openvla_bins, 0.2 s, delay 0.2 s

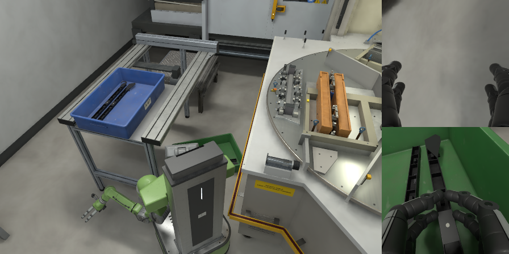R 181 354 2336, 80 39 45, 1 75 -66, 0, tips 18 -9 143, 18 6 142, -18 19 146, -18 -19 146. L -717 629 1891, -63 71 31, 29 -16 94, 126, tips 18 74 147, 18 -74 147, -18 -74 147, -18 74 147. Camera 1918, -4 -73 -68

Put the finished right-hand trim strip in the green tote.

128 132 132 128 128 128 0 128 128 128 128 128 128 128 128 128 128 128 128 128 128 128 128 128 128 255 128 128 128 128 128 128 128 128 128 128 128 128
